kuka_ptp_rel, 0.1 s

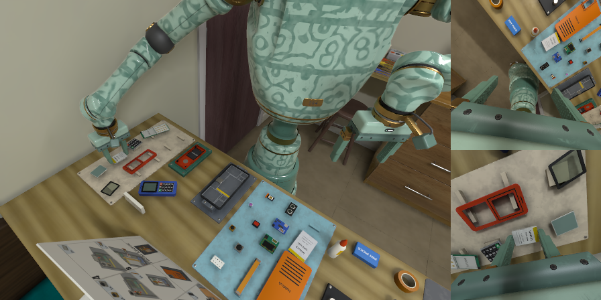R joints -31 43 27 77 78 -82 -54, 148 -620 847, 0 0 -100, 72 -69 0, 49. L joints 94 23 -107 116 111 -88 119, 343 60 1086, 0 0 -100, 0 -100 0, 110. Torso joints 490. Base. Camera 709 -303 1483, -69 7 -72, 3 100 7

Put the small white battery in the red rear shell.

R: PTP_REL {A1 -1.30, A2 0.30, A3 0.86, A4 1.78, A5 0.74, A6 -0.90, A7 1.22}
R: GRIP(47.2)
